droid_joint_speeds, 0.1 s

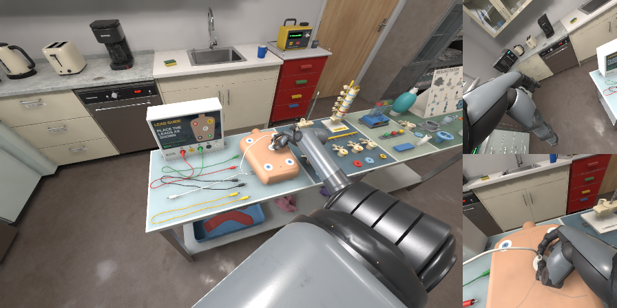R joints -16 37 26 97 59 -54 41, 472 -559 83, 41 56 -72, 66 -73 -19, 0, tips 13 34 107, 25 56 109, 6 45 63, -14 43 56. L joints 88 90 -39 108 95 -97 42, 521 295 598, 0 0 -100, -100 0 0, 96, tips 17 13 122, 29 -106 123, 6 -107 125, -18 -107 121. Torso joints 707. Base. Head -36 47. Camera 114 -46 661, 55 -40 -74, -59 -81 0

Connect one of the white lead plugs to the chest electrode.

[-0.02, 0.01, 0.02, 0.06, 0.00, -0.03, 0.04, 1.00, -0.031, -0.098, 0.051, 0.005, 0.086, 0.056, 0.000, 0.000, 0.000, 0.000, 0.000, 0.000, -0.01, 0.02, 0.01, 0.01, 0.01, 0.01, -0.01, 0.00, 0.000, 0.000, 0.000, 0.000, 0.000, 0.000, 0.000, 0.000, 0.000, 0.000, 0.000, 0.000, 0.001, 0.000, 0.000, 0.00, 0.00, 0.00]
